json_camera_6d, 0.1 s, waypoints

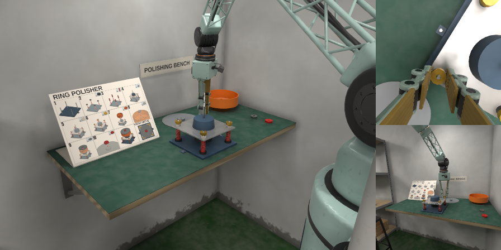R 76 -72 1446, -1 92 39, -41 36 -84, 28. Base. Camera 625, 1 -92 -39
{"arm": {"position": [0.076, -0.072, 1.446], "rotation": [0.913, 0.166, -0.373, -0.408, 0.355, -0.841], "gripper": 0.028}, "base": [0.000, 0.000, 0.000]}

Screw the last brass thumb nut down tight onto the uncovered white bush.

{"arm": {"position": [0.076, -0.073, 1.446], "rotation": [0.821, 0.230, -0.523, -0.571, 0.318, -0.757], "gripper": 0.021}, "base": [0.000, 0.000, 0.000]}
